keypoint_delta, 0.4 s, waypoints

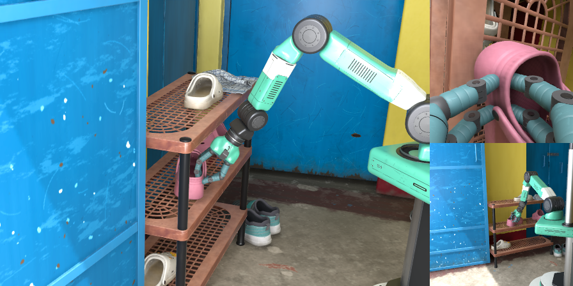R 0 739 1745, -56 83 1, -83 -55 10, 5, tips 19 -9 145, 18 13 147, -18 12 147, -18 -12 146. Camera 1231, 2 34 94, 100 -5 0

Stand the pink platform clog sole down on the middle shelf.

R500499500523515498475482504t500479500i500517499m500519499r500482500
